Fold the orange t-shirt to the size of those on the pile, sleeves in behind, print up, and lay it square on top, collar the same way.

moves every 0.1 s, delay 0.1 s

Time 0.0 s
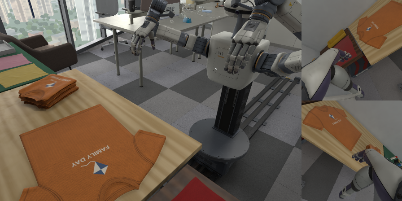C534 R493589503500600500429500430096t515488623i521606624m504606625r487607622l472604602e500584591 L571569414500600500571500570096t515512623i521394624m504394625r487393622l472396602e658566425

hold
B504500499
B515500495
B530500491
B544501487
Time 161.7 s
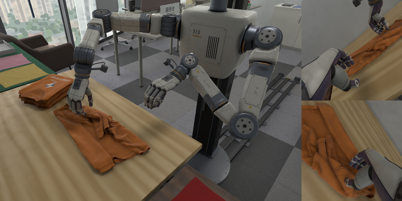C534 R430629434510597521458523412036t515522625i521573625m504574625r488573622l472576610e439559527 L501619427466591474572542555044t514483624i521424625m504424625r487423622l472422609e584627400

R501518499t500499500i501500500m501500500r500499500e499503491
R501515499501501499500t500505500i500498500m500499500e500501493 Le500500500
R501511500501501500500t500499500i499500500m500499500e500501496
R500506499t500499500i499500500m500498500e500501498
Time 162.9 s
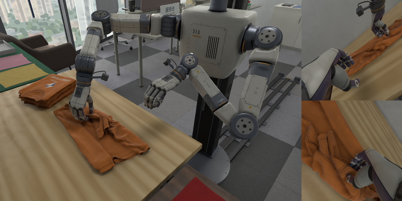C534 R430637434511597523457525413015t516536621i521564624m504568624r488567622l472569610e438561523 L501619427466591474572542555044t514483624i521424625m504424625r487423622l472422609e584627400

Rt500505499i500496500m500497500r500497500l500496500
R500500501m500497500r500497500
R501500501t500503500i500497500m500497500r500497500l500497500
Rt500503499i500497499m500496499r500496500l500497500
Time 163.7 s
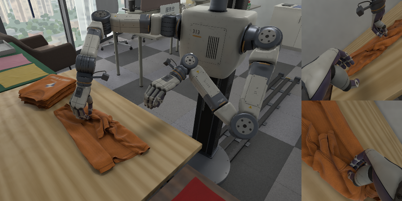C534 R431637434511597523457525413001t516544620i521559624m504561623r488559622l472561610e438561524 L501619427466591474572542555044t514483624i521424625m504424625r487423622l472422609e584627400

Ri500495498m500498500l500499500
R500500501t500505499m500498500r500498500l500499500
Ri500495499m500498500l500498500
Rm500498500
R501500500t500505498i500494498r500499500
Rt501506498i500493498m500497500r500498500l500499500
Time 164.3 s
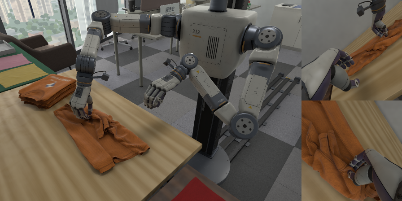C534 R431637434511597523457525413000t516544621i521558624m504559624r488557622l472559610e438561524 L501619427466591474572542555044t514483624i521424625m504424625r487423622l472422609e584627400

hold
Rl500499500
Rt500507498i499493498m500498499r500499500l500498500
Rt500508497m500498499r500499500
Ri499492497m500497499
Rr500499500
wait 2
R500491502499498500500l501499500
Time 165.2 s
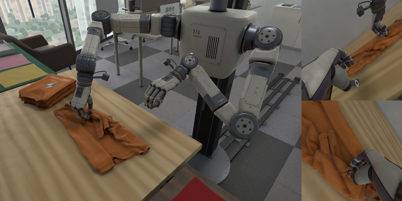C534 R431637434511597523457525413000t516544621i521558625m504556624r488554622l472556610e438561524 L501619427466591474572542555044t514483624i521424625m504424625r487423622l472422609e584627400

R501482505497496501500
R501476508496494501500
R502478510496494501500
R502479509495494501500
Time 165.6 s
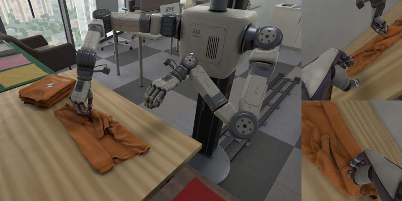C534 R431631436509598520462522410000t516544621i521558625m504556624r488554622l473555610e439560528 L501619427466591474572542555044t514483624i521424625m504424625r487423622l472422609e584627400

R502482510495494502500
R502485512496495502500
R502487513496495502500
R502491513496494501500
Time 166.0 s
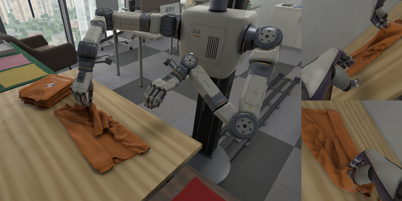C534 R432625440505599515467516407000t516544621i521558625m504556624r488554622l473555610e440559537 L501619427466591474572542555044t514483624i521424625m504424625r487423622l472422609e584627400

R502495514496494501500
R502498516495493501500
R503500518494492500500
R503501522494491500500
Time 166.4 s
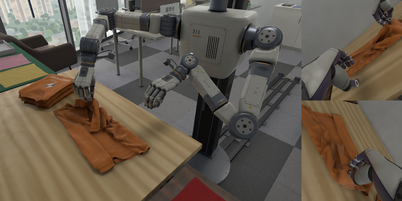C534 R433622445502600509475510404000t516544621i521558625m504556624r488554622l473555610e443560545 L501619427466591474572542555044t514483624i521424625m504424625r487423622l472422609e584627400

R503502524494491500500
R503503526494491501500
R503504526494491500500
R503505527494491500500
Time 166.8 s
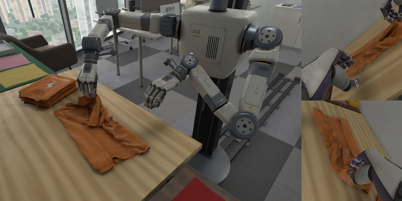C534 R434623455501600500488500401000t516544621i521558625m504556624r488554622l473555610e447562557 L501619427466591474572542555044t514483624i521424625m504424625r487423622l472422609e584627400

R503505526494491500500
R503505524494490501500
R503506522494490500500
R502506519494491500500
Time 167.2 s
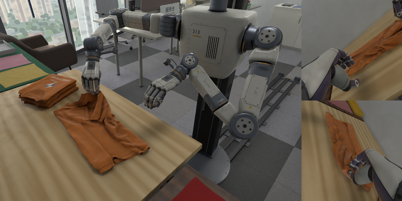C534 R435625464500600492501492400000t516544621i521558625m504556624r488554622l473555610e454564568 L501619427466591474572542555044t514483624i521424625m504424625r487423622l472422609e584627400

R501508517495493499500
R502509515496493499500
R502511515496493499500
R501512514495493499500
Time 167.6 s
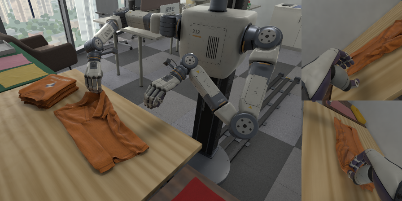C534 R436628470502599485511485402000t516544621i521558625m504556624r488554622l473555610e459565574 L501619427466591474572542555044t514483624i521424625m504424625r487423622l472422609e584627400

R501513514495493499500
R501514512495492499500
R501516512496492499500
R501517510496493499500
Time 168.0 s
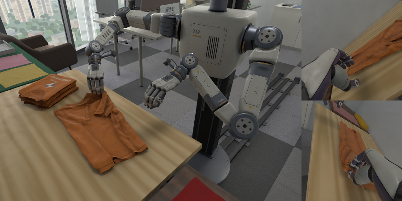C534 R437632475504598480519479404000t516544621i521558625m504556624r488554622l473555610e461565577 L501619427466591474572542555044t514483624i521424625m504424625r487423622l472422609e584627400

R501516509496493499500
R501510506
hold
hold
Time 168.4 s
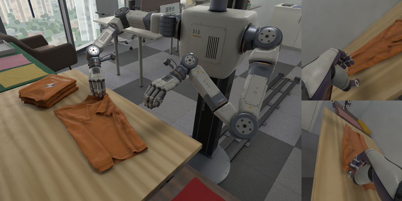C534 R438638478508597475527474407000t516544621i521558625m504556624r488554622l473555610e461566576 L501619427466591474572542555044t514483624i521424625m504424625r487423622l472422609e584627400

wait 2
R499502502t500506498i500493498
R499503503t500505499m500499500
R499503504t500501500i500495499m500501500r500501500l499502500
R499502504t499492502i500502500m500505501r500507500l500506500
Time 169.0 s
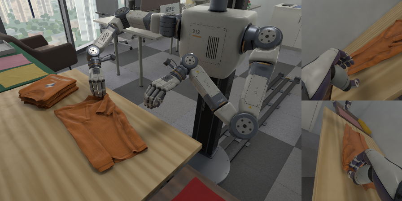C534 R437639479507597475527474407000t516544622i521558625m504556624r488554622l473555610e461566576 L501619427466591474572542555044t514483624i521424625m504424625r487423622l472422609e584627400

R499501503t499487502i500505500m500507501r500509500l499510500
R499500503t499487502i500506500m500506501r500509500
R499500502t499488501i500508500m500507500r500508500l500507500
R499499501l500506500
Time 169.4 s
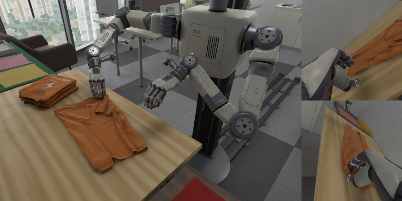C534 R437639480508597476527474407014t515533624i521562625m504562625r488562622l472564610e462566577 L501619427466591474572542555044t514483624i521424625m504424625r487423622l472422609e584627400

R499495500501502500500t500494500i500505500m500505500r500505500l500506500
R499488500503505501500t500495500i500505500m500505500r500505500l500506500e507503506
R499480500504507501500
R498474499504507502500t500496500i500504500m500505500r500505500l500505500
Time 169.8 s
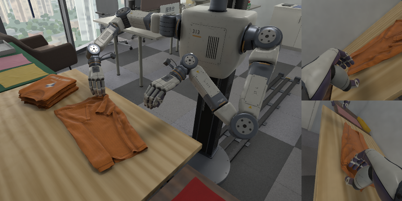C534 R436636480506597478524477406030t515524624i521570625m504569625r488570622l472572610e463566578 L501619427466591474572542555044t514483624i521424625m504424625r487423622l472422609e584627400

R498474499504507501500m500503500r500503500
R498476497504508501500t500497500i500503500m500503500r500503500
R498482496504511500500m500501500
R497486494503515500500t500498500m500501500l500501500
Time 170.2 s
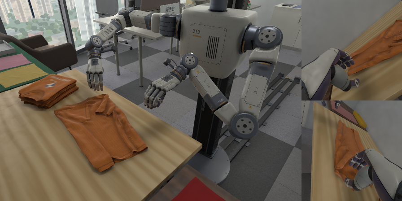C534 R436627480502598482514482403037t515521624i521573625m504573625r488574622l472576610e466566581 L501619427466591474572542555044t514483624i521424625m504424625r487423622l472422609e585627400

R497490492502517500500m500501500r500501500
R497491490502518500500t500498500i500501500r500501500l500502500
R496491487502518499500m500501500r500501500
R495491484502518499500i500502500m500501500r500501500
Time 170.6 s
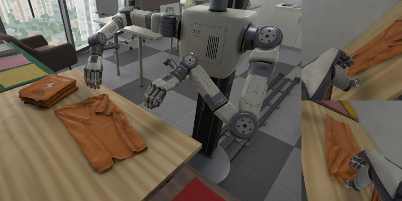C534 R434623477499599486491486401040t514519624i521574625m504574625r487575622l472577610e466564582 L501619427466591474572542555044t514483624i521424625m504424625r487423622l472422609e585627400

R495493483502518499500m500501500r500501500
R495494482502518500500t501499500m500502500r500502500l500501500
R495495482502519500500
R495495482502519500500t500498500i500501500l500502500
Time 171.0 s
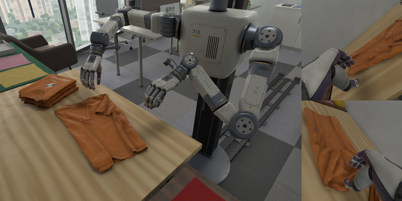C534 R432620470497599489468488406043t515518624i521576625m504576625r487577622l472578610e463563578 L501619427466591474572542555044t514483624i521424625m504424625r487423622l472422609e584627400

R494497483502518499500r500501500
R494498484502518500500t500499500
R494499485501518500500
R495499486501517500500t500499500m500501500
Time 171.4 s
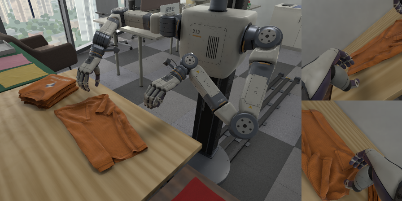C534 R430619464495600493446491416045t515517624i521577625m504577625r487578622l472580610e456564571 L501619427466591474572542555044t514483624i521424625m504424625r487423622l472422609e584627400

R495501486500517499500
R495502486501516499500
R494503486501516500500
R494503486501516500500i500501500r500501500
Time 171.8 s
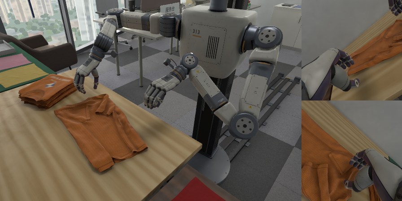C534 R428619459495600494431492428046t515516624i521577625m504578625r487578622l472580610e451564563 L501619427466591474572542555044t514483624i521424625m504424625r487423622l472422609e584627400

R494503487500516500500e486498474
R494504487500517499500
R494505486501517499500
R495507486501516499500l500501500
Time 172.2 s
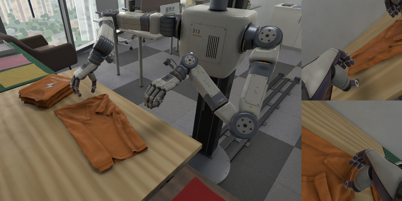C534 R425621454495600496415493448047t515516624i521578625m504578625r487578622l472580610e446563553 L501619427466591474572542555044t514483624i521424625m504424625r487423622l472422609e585626400

R494507486501516500500
R494508488501515500500
R497506492501510500500
hold
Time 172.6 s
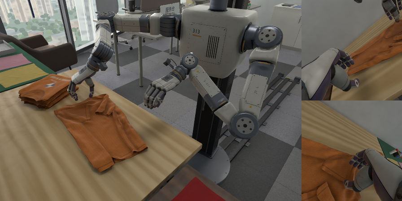C534 R423624449495600498406495467047t515516624i521578625m504578625r487579622l472581610e441564542 L501619427466591474572542555044t514483624i521424625m504424625r487423622l472422609e585626400

R500500499500501500500
hold
hold
R497507501t500498500i500502500m500502500r500501500l500501500
